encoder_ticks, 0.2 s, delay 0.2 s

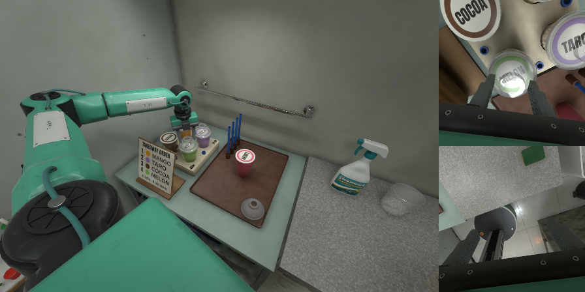R joints -23 133 36 111 -52 81 -140, 490 -306 449, 0 0 -100, 0 -100 0, 110. L joints 83 83 -93 97 -92 80 -105, 502 574 171, 0 0 -100, 87 -49 0, 54. Torso joints 744. Base. Head 40 42. Camera 119 56 691, 57 48 -67, 64 -77 0
1786,3564,2453,3316,1462,2964,458,110,2990,2989,995,3151,1002,2962,852,54,744,0,0,2048,2504,2526

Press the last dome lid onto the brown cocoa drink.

1787,3564,2452,3317,1461,2964,458,110,3002,2995,1009,3160,1006,2987,855,54,744,0,0,2048,2504,2526
